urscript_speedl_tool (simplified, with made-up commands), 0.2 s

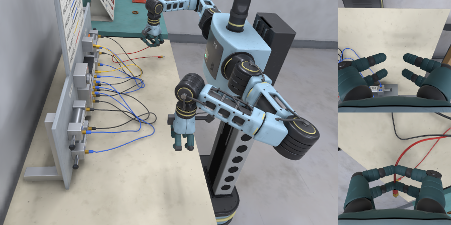R -17 705 1356, 1 100 5, -86 -1 51, 0, tips 19 -4 110, 19 7 110, -19 5 109, -19 -5 109. L 103 651 609, 0 100 0, 12 0 -99, 28, tips 19 22 109, 19 -22 109, -19 -22 109, -19 22 109. Base. Camera 842, 7 65 76, 99 -11 0

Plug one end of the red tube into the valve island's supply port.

right: speedl(in_tool([0.216, -0.088, -0.018, -0.05, -0.05, -1.25]), a=5)
right: rq_move(255)
right: set_thumb([0.000, 0.000, 0.000])
right: set_index([0.000, 0.000, 0.000])
right: set_middle([0.000, 0.000, 0.000])
right: set_ring([0.000, 0.000, 0.000])
left: speedl(in_tool([0.000, 0.000, 0.000, 0.00, 0.00, 0.00]), a=5)
left: rq_move(191)
left: set_thumb([0.000, 0.000, 0.000])
left: set_index([0.000, 0.000, 0.000])
left: set_middle([0.000, 0.000, 0.000])
left: set_ring([0.000, 0.000, 0.000])
set_base([0.000, 0.000, 0.00])
